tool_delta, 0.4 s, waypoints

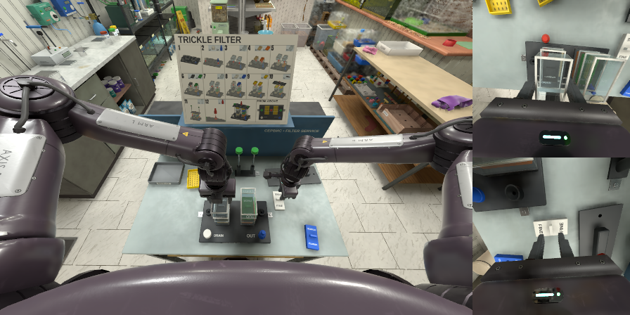R 199 642 295, 0 100 0, 1 0 100, 28. L -58 551 229, 0 100 0, 100 0 -1, 58. Base. Head 0 52. Camera 725, 0 79 61, 100 0 0

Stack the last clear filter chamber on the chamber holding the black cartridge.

R500499543500500500500 L502499518500500500496 B500500500 E499500
